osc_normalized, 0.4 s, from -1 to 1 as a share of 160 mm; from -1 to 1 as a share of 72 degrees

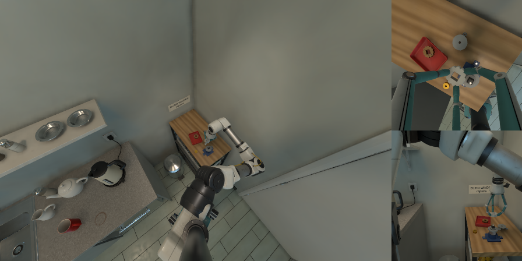R 208 -581 148, 16 -7 -98, -90 40 -18, 38, tips 0 -25 198, 23 12 199, -23 12 199. Base. Camera 6 -71 1197, 28 -44 -85, -85 -53 0

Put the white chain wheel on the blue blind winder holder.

[-0.129, 0.092, -0.118, 0.007, 0.000, 0.011, 0.73, 0.000, 0.000, 0.000, 0.000, 0.000, 0.000, 0.000, 0.000, 0.000, 0.000, 0.000, 0.000]
